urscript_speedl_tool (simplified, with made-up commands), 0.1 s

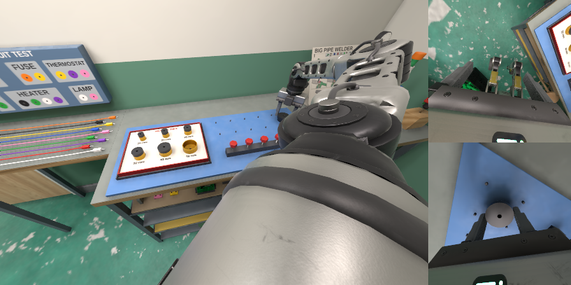R 344 412 586, 0 100 0, 79 0 -62, 57. L -338 156 2, 0 100 0, 60 0 80, 110. Base. Head -53 46. Camera 1214, 0 72 70, 100 0 0

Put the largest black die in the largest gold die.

right: speedl(in_tool([-0.030, -0.014, -0.083, -0.01, 0.00, -0.18]), a=5)
right: rq_move(145)
left: speedl(in_tool([0.000, 0.000, 0.000, 0.00, 0.00, 0.00]), a=5)
left: rq_move(0)
set_base([0.000, 0.000, 0.00])
set_head([0.00, 0.00])
